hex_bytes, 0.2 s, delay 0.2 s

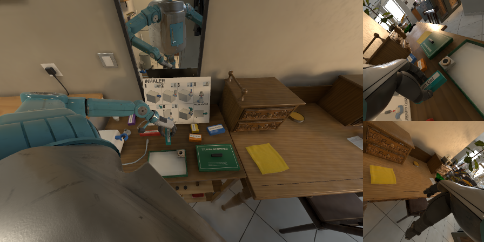R 546 343 -26, 0 100 0, 67 0 74, 96, tips 15 -12 123, 21 106 124, 4 106 125. L -76 554 403, 0 100 1, -99 0 -11, 24, tips 16 -27 124, 22 -66 125, 5 -66 125. Base. Head 42 48. Camera 632, 0 74 68, 100 0 0

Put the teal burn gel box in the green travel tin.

8008008008008008000008008008008008008008008008008A48337FD805801B0EE74800800800800800800800800800800800800800800
